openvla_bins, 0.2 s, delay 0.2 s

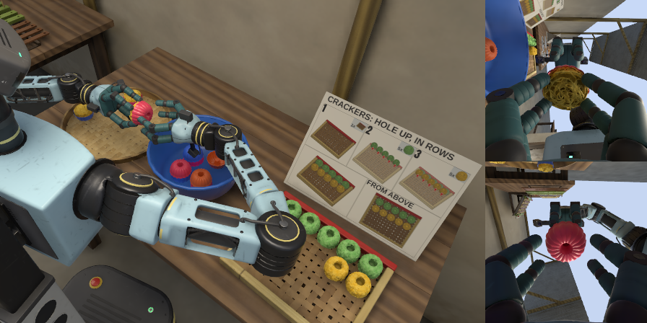R -231 -114 974, -89 -31 33, -45 65 -61, 56, tips 19 -36 131, 19 36 131, -19 36 131, -19 -37 131. L -281 -133 992, 89 34 -31, 0 -68 -73, 36, tips 19 26 130, 19 -27 131, -19 -27 131, -19 27 131. Base. Camera 908, 6 -66 -75

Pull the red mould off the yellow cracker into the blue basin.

128 128 128 128 128 128 130 128 128 128 128 128 128 128 128 128 128 128 128 128 128 128 128 128 128 50 128 128 128 128 128 128 128 128 128 128 128 128 128 128 128
